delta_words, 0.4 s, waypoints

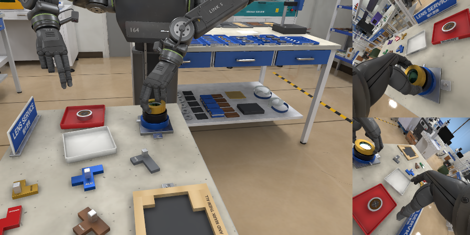R -277 237 641, 1 100 0, 48 0 -88, 81, tips 12 -10 103, 20 88 105, 5 90 106, -8 34 56, -18 33 50. L -47 314 659, 2 100 1, 59 -2 81, 52, tips 13 -8 105, 20 -72 105, 4 -72 105, -8 -34 50, -18 -33 45. Base. Camera 381, 2 47 88, 100 -3 0

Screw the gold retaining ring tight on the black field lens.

R away 1 tipaway 0t500500500i500501500m500500500r500500500l500500499 L near 1 cw 44 tipleft 1 close 14t501478497i499515498m500513497r499499497l500500499 B499500500
